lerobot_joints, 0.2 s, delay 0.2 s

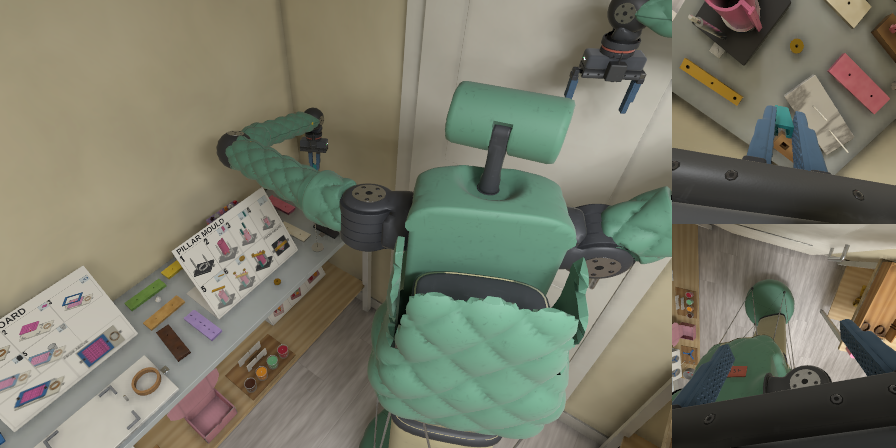R joints 11 131 37 135 151 -87 54, 347 -235 782, 0 0 -100, 0 -100 0, 110. L joints 81 61 -99 79 -88 83 19, 793 585 205, -19 0 -98, -2 100 0, 18. Torso joints 880. Base. Camera -651 135 1289, 70 18 -69, 21 -98 -4
{"right_j1.pos": 10.6, "right_j2.pos": 131.4, "right_j3.pos": 36.8, "right_j4.pos": 135.2, "right_j5.pos": 151.1, "right_j6.pos": -87.1, "right_j7.pos": 54.3, "right_grip.pos": 100, "left_j1.pos": 81.5, "left_j2.pos": 61.0, "left_j3.pos": -98.8, "left_j4.pos": 78.9, "left_j5.pos": -87.7, "left_j6.pos": 83.4, "left_j7.pos": 18.5, "left_grip.pos": 16, "t1.pos": 880.0, "forward.pos": 0.0, "left.pos": 0.0, "turn_left.pos": 0.0}

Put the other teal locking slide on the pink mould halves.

{"right_j1.pos": 10.6, "right_j2.pos": 131.4, "right_j3.pos": 36.8, "right_j4.pos": 135.2, "right_j5.pos": 151.1, "right_j6.pos": -87.2, "right_j7.pos": 54.3, "right_grip.pos": 100, "left_j1.pos": 83.3, "left_j2.pos": 63.2, "left_j3.pos": -101.4, "left_j4.pos": 86.8, "left_j5.pos": -93.7, "left_j6.pos": 83.5, "left_j7.pos": -5.1, "left_grip.pos": 0, "t1.pos": 879.5, "forward.pos": 0.0, "left.pos": 0.0, "turn_left.pos": 0.0}
